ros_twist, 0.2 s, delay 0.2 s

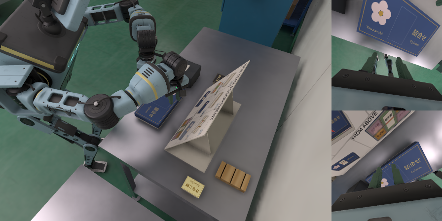R 634 -156 960, 2 2 -100, -82 -57 -2, 27. L 504 -43 966, -3 -13 -99, -31 -94 13, 53. Base. Camera 622 -759 1677, -3 60 -80, 100 4 0

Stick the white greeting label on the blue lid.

right_twist: {linear: {x: -0.046, y: -0.041, z: 0.001}, angular: {x: 0.03, y: 0.04, z: -1.59}}
right_gripper: {position: 0.012}
left_twist: {linear: {x: 0.057, y: 0.120, z: 0.001}, angular: {x: -0.58, y: 0.00, z: 0.90}}
left_gripper: {position: 0.030}
cmd_vel: {linear: {x: 0.000, y: 0.000}, angular: {z: 0.00}}
